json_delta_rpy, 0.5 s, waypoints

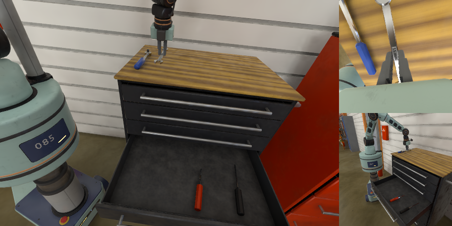R 377 444 446, -6 20 -98, 96 27 0, 11. Camera 653 -190 658, -26 75 -60, 92 38 8

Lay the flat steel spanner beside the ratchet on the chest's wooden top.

{"arm": {"position": {"x": -17.0, "y": 37.4, "z": -45.2}, "rotation": {"roll": 0.3, "pitch": -0.1, "yaw": 0.0}, "grip": 0.00}}
